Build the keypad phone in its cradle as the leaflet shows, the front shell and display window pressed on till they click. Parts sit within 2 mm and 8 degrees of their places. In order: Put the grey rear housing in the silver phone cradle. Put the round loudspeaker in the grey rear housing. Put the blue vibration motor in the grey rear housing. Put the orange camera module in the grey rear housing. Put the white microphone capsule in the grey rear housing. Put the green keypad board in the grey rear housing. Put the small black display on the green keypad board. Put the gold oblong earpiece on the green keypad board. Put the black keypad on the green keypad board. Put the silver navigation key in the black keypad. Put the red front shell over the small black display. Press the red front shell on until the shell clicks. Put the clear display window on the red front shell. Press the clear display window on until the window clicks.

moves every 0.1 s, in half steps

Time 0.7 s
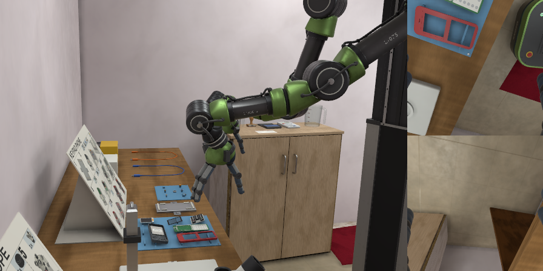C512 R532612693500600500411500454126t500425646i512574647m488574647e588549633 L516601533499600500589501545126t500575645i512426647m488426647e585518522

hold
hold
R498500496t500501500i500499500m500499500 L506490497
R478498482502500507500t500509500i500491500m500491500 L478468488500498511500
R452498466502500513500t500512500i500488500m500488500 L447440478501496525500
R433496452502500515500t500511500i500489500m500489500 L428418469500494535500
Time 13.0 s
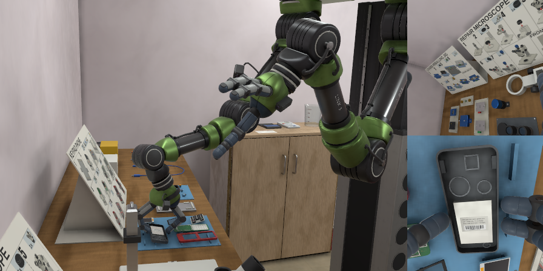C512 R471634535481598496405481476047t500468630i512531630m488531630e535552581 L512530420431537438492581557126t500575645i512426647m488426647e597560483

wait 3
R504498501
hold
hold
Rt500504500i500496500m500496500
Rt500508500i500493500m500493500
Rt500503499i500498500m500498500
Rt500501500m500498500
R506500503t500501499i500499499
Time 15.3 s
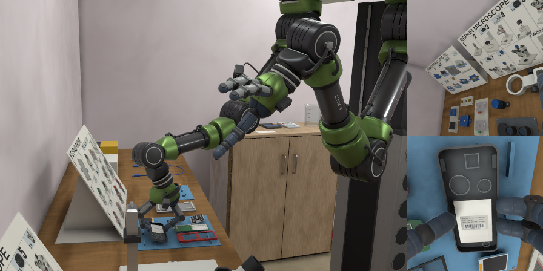C512 R471632535481598496405480477036t500474629i512527630m488527630e536554582 L512530420431537438492581557126t500575645i512426647m488426647e597560483

R509454511490522510500
R511454524484534515500
R515460549479546516500
R520470576479560511500
R523480598482572499500
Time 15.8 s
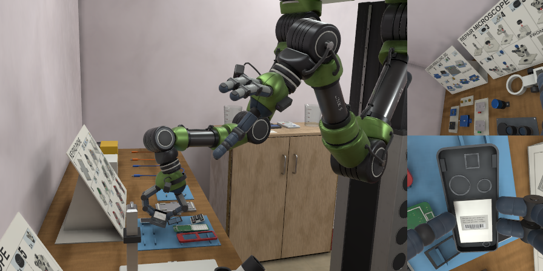C512 R472624540471595492404471499036t500474629i512527630m488527630e548565593 L512530420431537438492581557126t500575645i512426647m488426647e597560483

R525490611485582486500
R526498617488586478500
R524500618492586471500
R524500618495584468500
R523498617497584465500
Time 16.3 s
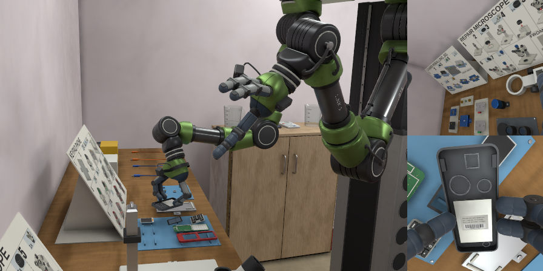C512 R477623566483598499422487561036t500474629i512527630m488527630e556571607 L512530420431537438492581557126t500575645i512426647m488426647e597560483

R522502611496580469500
R522508602495576476500
R522522588494570486500
R518534569494562492500
R513540548494548497500
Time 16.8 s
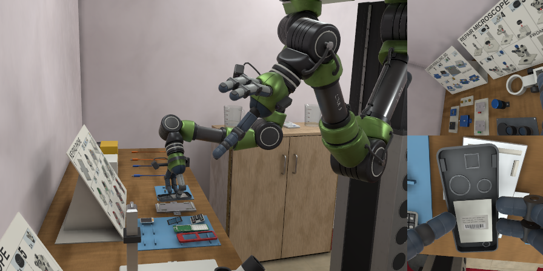C512 R482625587500600499465501594036t500474629i512527630m488527630e563574615 L512530420431537438492582557126t500575645i512426647m488426647e597560483

R508540527497532500500
R505530510499518501500
hold
R503506500
R503500500
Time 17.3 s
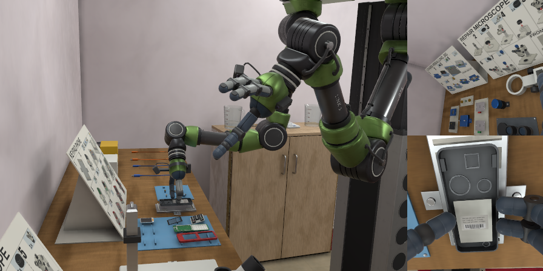C512 R482631591500600497479502598036t500474629i512527630m488527630e567575616 L512530420431537438492581557126t500575645i512426647m488426647e597560483

hold
hold
R504506498i500495498m500496499
R504512498501502501500
R504514498
R504512498
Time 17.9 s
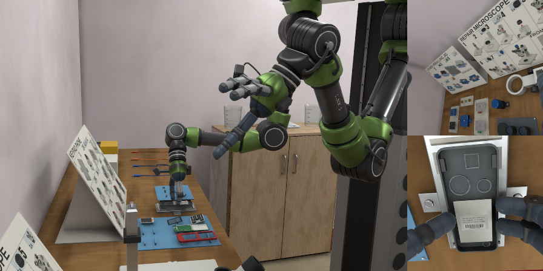C512 R482633591499600498480502598036t500474629i512527630m488527630e567575616 L512530420431537438492581557126t500575645i512426647m488426647e597560483

R504508498
R504506498
R503504500
hold
hold
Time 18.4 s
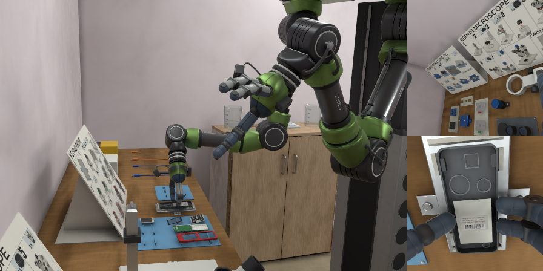C512 R482634591499600498480502598036t500473629i512527630m488527630e567575616 L512530420431537438492581557126t500575645i512426647m488426647e597560483

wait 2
Rt500503499i500498499m500498500
Rt500501500i500500501m500500501
Rt500498500i500502500m500502500
Rt500497500i500503500m500503500
Ri500502500
R504502498
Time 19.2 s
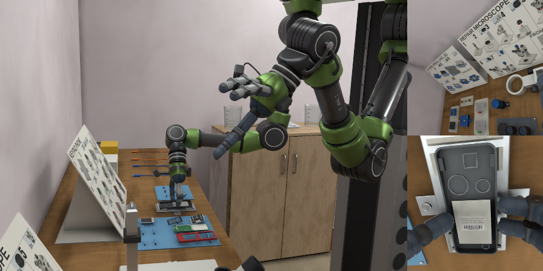C512 R482634591499600498480502598040t500471628i512529630m488529630e567575616 L512530420431537438492581557126t500575645i512426647m488426647e597560483

hold
R504500498
hold
Rt500499501
hold
Ri500501500
R503498500t500504500i500496500m500496500
R503488500t500512500i500488500m500488500
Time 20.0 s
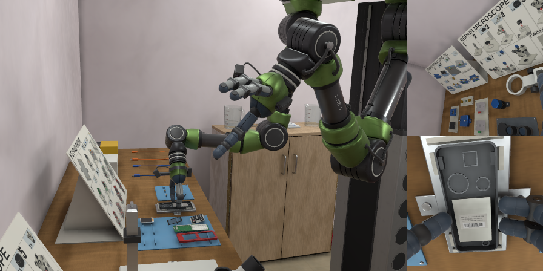C512 R482634591499600498480502598042t500470629i512529630m488529630e568575616 L512530420431537438492581557126t500575645i512426647m488426647e597560483

R503476500t500512500
R503466500500508500500i500492500
R503462503501518499500t500502497i500501498m500500498
R503460514503534500500t500503496i500502498m500502498
R505460527503546500500t500503496i500501498m500501498
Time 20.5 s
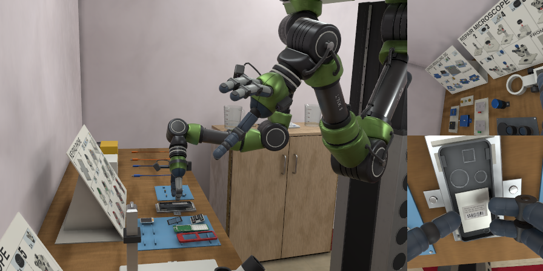C512 R482628591499600499488501599026t500478629i512521630m488521630e569575617 L513530420431537438492581557126t500575645i512426647m488426647e597560483

R509466544503560500500t500509497i500493498m500493498
R512472558503570500500t500501502i500498501m500498501
R514484570504580498500t500501503i500497502m500497502
R513490580504584498500t500500503i500498502m500497502
R513498586504588498500t500501500i500499500m500499500
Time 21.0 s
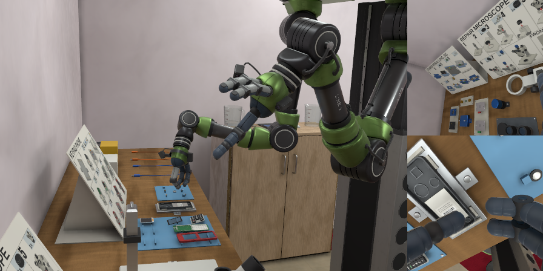C512 R484623604500600501539499592018t500482629i512517630m488518630e578576618 L513530420431537438492581557126t500575645i512426647m488426647e597560483

R513502586504588498500t500502500i500498500m500497500
R514512579504584498500t500502499i500498499m500499499
R511520568504576498500t500501500i500499500m500499500
R509530552504566498500t500502500i500499500m500499500
R507536537504556498500t500500501
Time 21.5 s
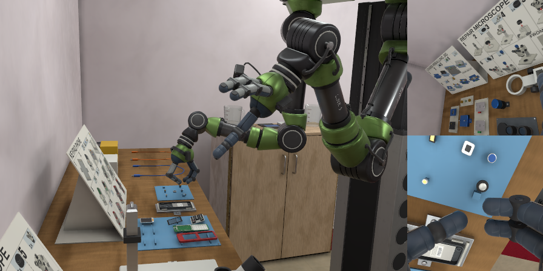C512 R486625620503600502584496554014t500485629i512515630m488515630e586577618 L513530420431537438492581557126t500575645i512426647m488426647e597560483

R505536521503542497500
R505532510501528499500
Rt500499500
R504510501501506501500
R503502500
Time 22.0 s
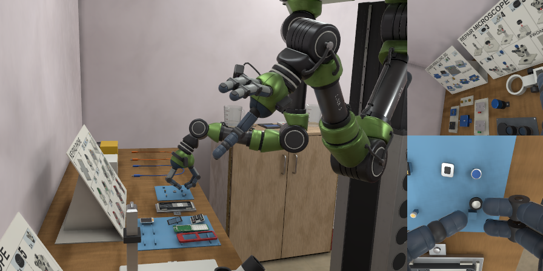C512 R486631623505600501593495536014t500484630i512515630m488515630e588577618 L512530420431537438492581557126t500575645i512426647m488426647e597560483

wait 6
R501500499
hold
hold
hold
R504512498
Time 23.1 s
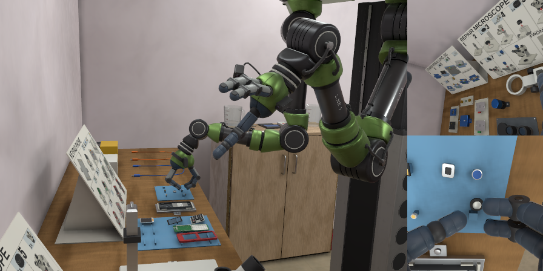C512 R486631623505600502593495536014t500484629i512515630m488515630e588577618 L512530420431537438492581557126t500575645i512426647m488426647e597560483

R506522500
R506528500
R504524501
R503516500
R501510499
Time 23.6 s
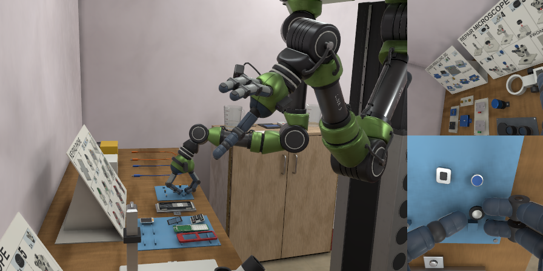C512 R486636623505600502593495536014t500484629i512515630m488515630e588577618 L512530420431537438492581557126t500575645i512426647m488426647e597560483

R501506499
R504504498
R506502500
R507500501
R509500503
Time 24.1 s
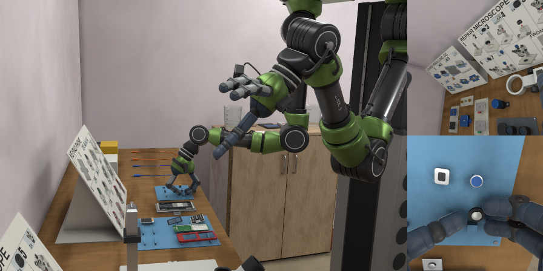C512 R487637623505600502593495536014t500484629i512515630m488515630e588577618 L512530420431537438492581557126t500575645i512426647m488426647e597560483

R509500503
R511500502
R511500502
R511500502
R511500502
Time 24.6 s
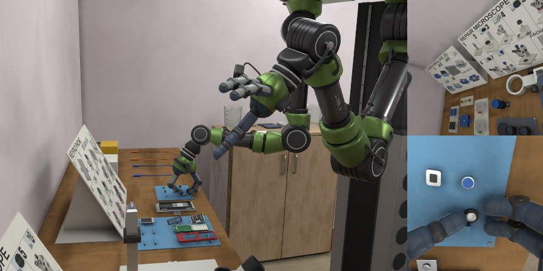C512 R488637624505600502593495536014t500484629i512515630m488515630e590577618 L512530420431537438492581557126t500575645i512426647m488426647e597560483

R510500501
R510500501
R510500501
R511500502
R511500502
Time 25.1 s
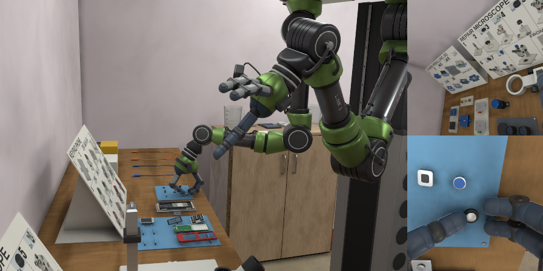C512 R490637624505600502593495536014t500484629i512515630m488515630e591577617 L512530420431537438492581557126t500575645i512426647m488426647e597560483

R511500502
hold
hold
R501500499
R499496499
R497488497t500500501
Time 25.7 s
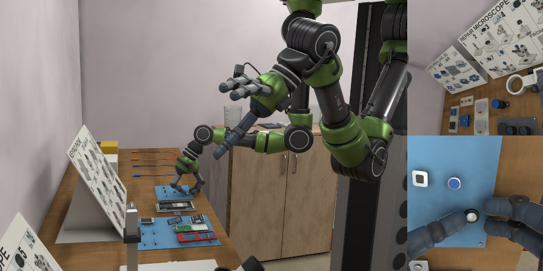C512 R491637625505600502593495536014t500484629i512515630m488515630e592577617 L512530420431537438492581557126t500575645i512426647m488426647e597560483

R499480499500498500500
R501478499499486501500
R503482500500474503500t500500499
R503488500499464504500t500500499
R503492500499458504500
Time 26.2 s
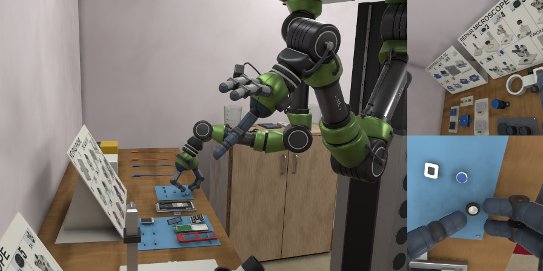C512 R490633624503600502588496546014t500484629i512515630m488515630e591577617 L512530420431537438492581557126t500575645i512426647m488426647e597560483

R504494498497456503500
R504494498497456503500
R504494498496456504500
R506494500496456504500
R506494500494458503500
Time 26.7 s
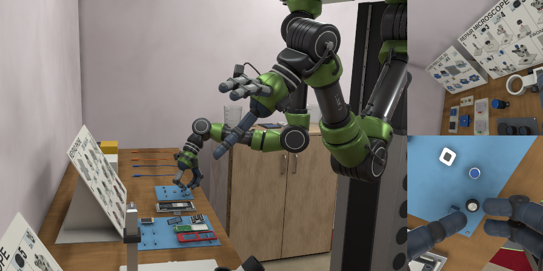C512 R490632624500600501569499572014t500484629i512515630m488515630e589577617 L512530420431537438492581557126t500575645i512426647m488426647e597560483

R507496498496458502500
R507496498496458502500
R508498500496456502500
R508498500496456502500
R508500500496456502500
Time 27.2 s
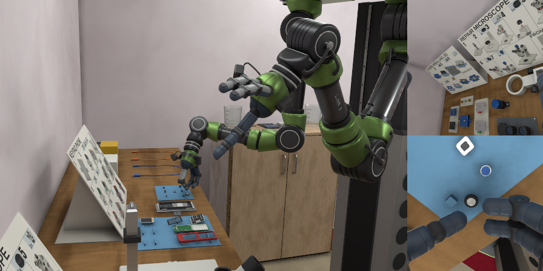C512 R491631624499600498546502589014t500484629i512515630m488515630e585577618 L512530420431537438492581557126t500575645i512426647m488426647e597560483

R508500500496458502500
R508500500496460502500
R507498498497472500500
hold
hold
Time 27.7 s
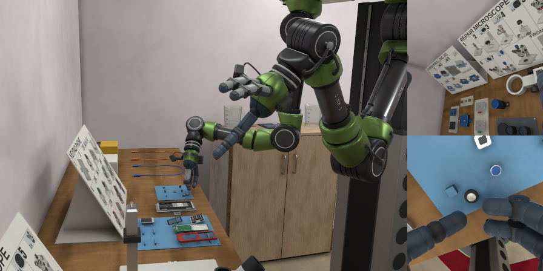C512 R492631624499600495520505598014t500484629i512515630m488515630e581577619 L512530420431537438492581557126t500575645i512426647m488426647e597560483

R503500500500498500500
hold
R503500500
hold
R501506499
R498516496500502500500
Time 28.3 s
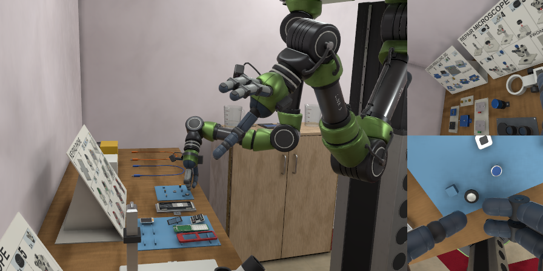C512 R492632624499600495519505598014t500484629i512515630m488515630e581577620 L512530420431537438492581557126t500575645i512426647m488426647e597560483

R497524494
R498524496
R501520499
R503514500
R504510498
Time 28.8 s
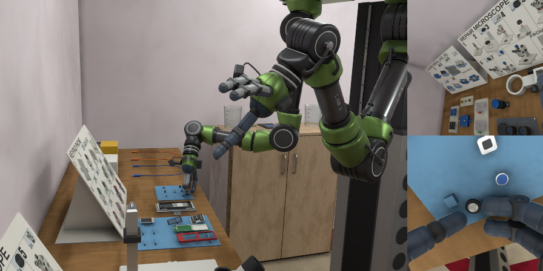C512 R491636624499600495519505598014t500484629i512515630m488515630e580577620 L512530420431537438492581557126t500575645i512426647m488426647e597560483

hold
hold
R503500500
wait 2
Rt500505500i500496500m500496500
hold
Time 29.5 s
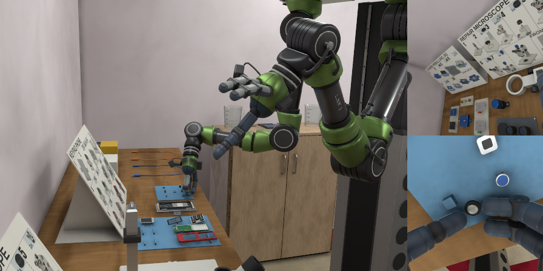C512 R492637624499600495519505598014t500484629i512515630m488515630e580577620 L512530420431537438492581557126t500575645i512426647m488426647e597560483

Ri500496500m500496500
Rt500505500i500496500m500496500
Rt500501500i500500501m500496500
Rt500499500m500496500
Rt500499499m500496500
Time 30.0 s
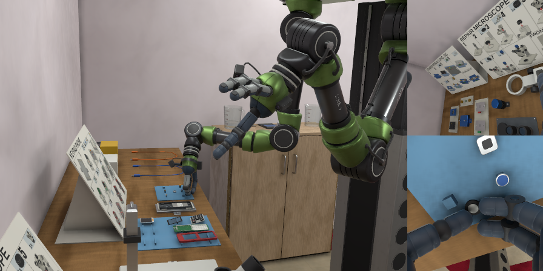C512 R492637624499600495519505598004t500489630i512512631m488508630e580577620 L512530420431537438492581557126t500575645i512426647m488426647e597560483

Rt500501499i500499499m500501500
Rt500503499i500498499m500500499
Rt500503500i500496499m500497500
Rt500501500i500498499m500499500
Rt500501499m500499500
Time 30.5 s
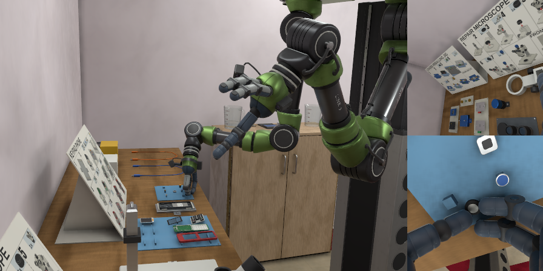C512 R492637624499600495519505598003t500489630i512512631m488506630e580577620 L512530420431537438492581557126t500575645i512426647m488426647e597560483

hold
Rt500503499i500497499m500499500
hold
hold
R503490500
R503480497500498500500
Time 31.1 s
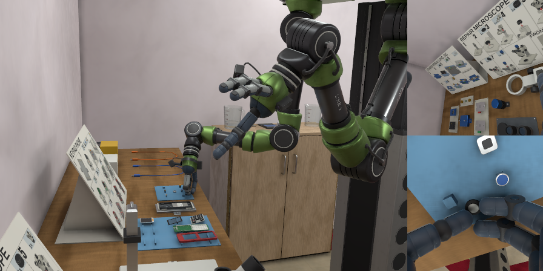C512 R492636624499600495519505598002t500489630i512512632m488505630e580577620 L512530420431537438492581557126t500575645i512426647m488426647e597560483

R500464489500494500500
R495454476500488500500
R484456452501482501500
R475464427501476501500
R464480404500472503500
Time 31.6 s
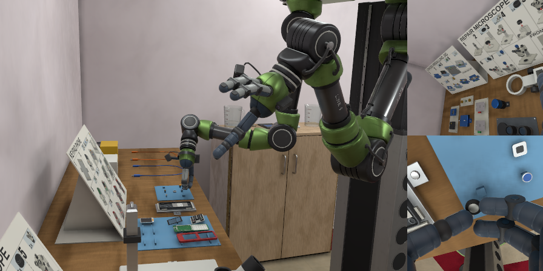C512 R488628615499600496508504600002t500489630i512512632m488505630e578576620 L513530420431537438492582557126t500575645i512426647m488426647e597560483

R458490390499470501500
R459498388499470501500
R462500394499472501500
R468502408499474501500
R474508422499478501500
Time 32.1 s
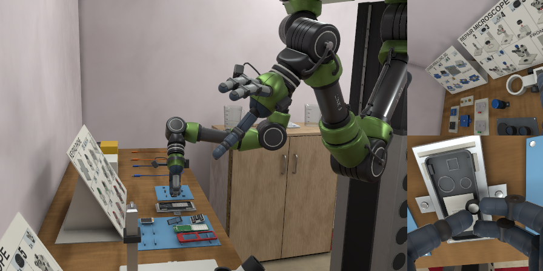C512 R480628593499600495487505599002t500489630i512512632m488505630e567575617 L512530420431537438492582557126t500575645i512426647m488426647e597560483

R484514444499484501500
R490516464499490501500
R497512483499494501500
R500506492
hold
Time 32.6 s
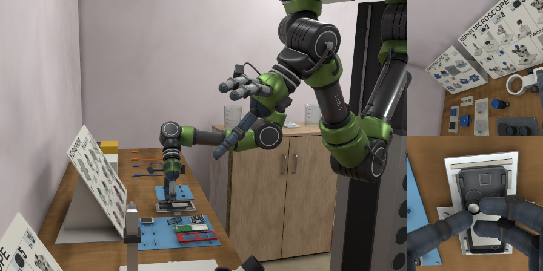C512 R477631587499600495481505598002t500489630i512512632m488505630e563574616 L512530420431537438492582557126t500575645i512426647m488426647e597560483

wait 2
R503506500501500499500
R501512499504500498500
R501514499
R501512499
R503508500
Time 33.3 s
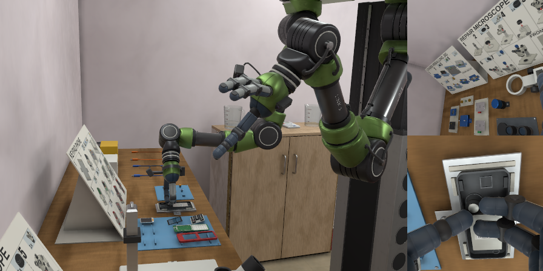C512 R477633587500600496481504598002t500489630i512512632m488505630e562573615 L512530420431537438492581557126t500575645i512426647m488426647e597560483

R503506500
hold
R503502500
hold
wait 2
Rt500501499i500498499
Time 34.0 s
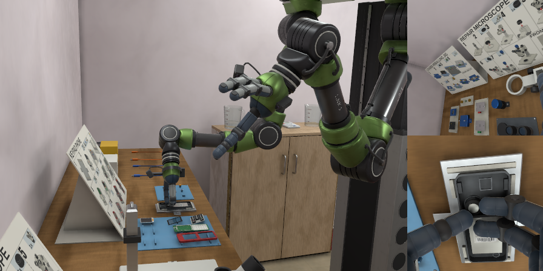C512 R477634587500600496481503598002t500489630i512512632m488505630e562573615 L512530420431537438492581557126t500575645i512426647m488426647e597560483

Rt500501500i500499500
Rt500498500i500502500m500502500
Rt500497500i500503500m500503500
Rt500495500i500505500m500505500
Ri500502500m500507501
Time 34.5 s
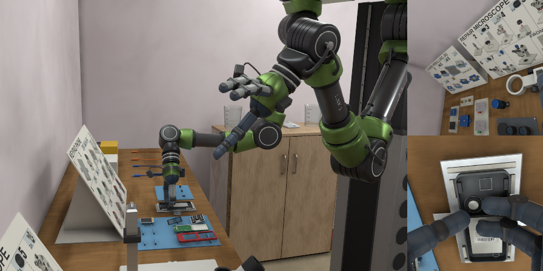C512 R477634587500600496481503598009t500486630i512515632m488508630e562573615 L512530420431537438492581557126t500575645i512426647m488426647e597560483

Ri500500499
hold
Rm500502500
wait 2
R503488500
R504476504
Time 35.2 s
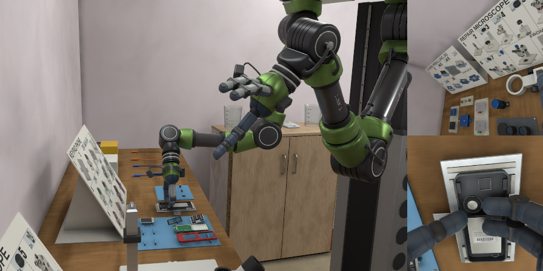C512 R477633587500600496481503598013t500484630i512515631m488513631e562573615 L512530420431537438492581557126t500575645i512426647m488426647e597560483

R506466522500502500500i500499500
R513468545499504499500t500501500
R518476574
R523486598499504499500
R524492615499506499500
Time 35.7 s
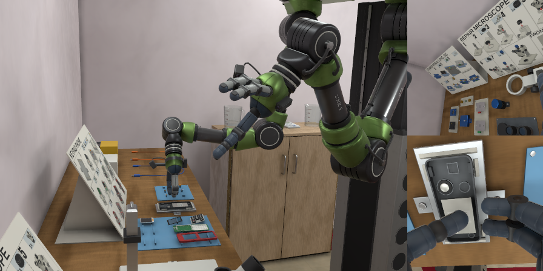C512 R479628598500600495483505598012t500485630i512514631m488513631e565574618 L512530420431537438492581557126t500575645i512426647m488426647e597560483

R527496624499506499500
R529500622499506499500
R527500615499504499500
R524502601499504499500
R519504586500504500500
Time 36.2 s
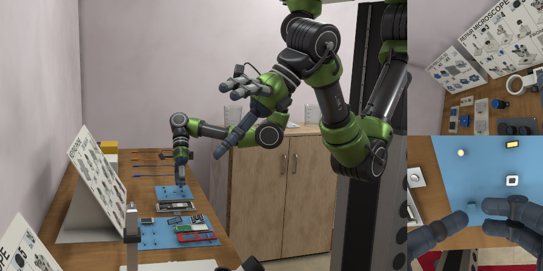C512 R484628621501600493486507599011t500485630i512514631m488513631e567575623 L512530420431537438492581557126t500575645i512426647m488426647e597560483

R515510563500504500500
R510512542
R508510521
hold
R504502501
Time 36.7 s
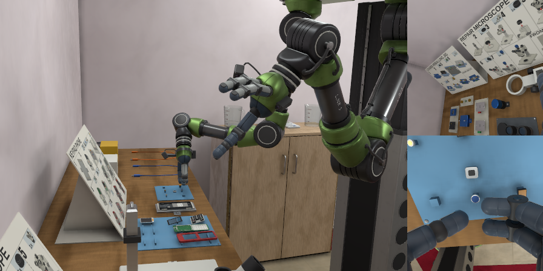C512 R486630632501600493488507599011t500485630i512514631m488513631e567575625 L512530420431537438492581557126t500575645i512426647m488426647e597560483

hold
R503500500
hold
R503504500
R503516500
R503524500
R503526500
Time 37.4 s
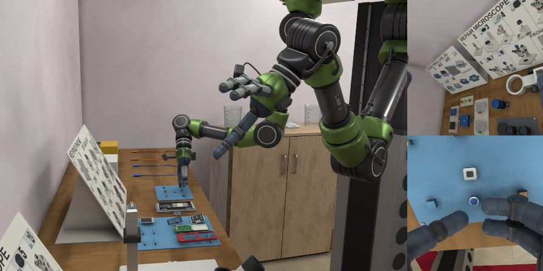C512 R486632632501600493489507599011t500485630i512514631m488513631e567575625 L512530420431537438492581557126t500575645i512426647m488426647e597560483

R503518500
R504512498
R504508498
hold
hold
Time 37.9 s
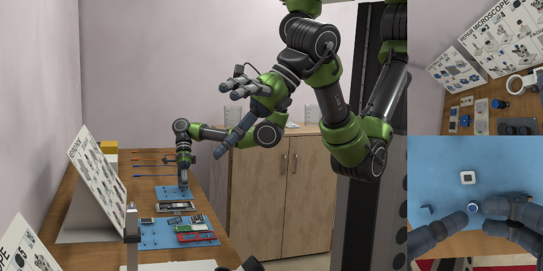C512 R486635632501600493488507599011t500485630i512514631m488513631e567575625 L512530420431537438492581557126t500575645i512426647m488426647e597560483

hold
hold
R503500500
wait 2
Rt500506500i500495500m500495500
hold
Ri500495500m500495500
Rt500506500i500494500m500495500
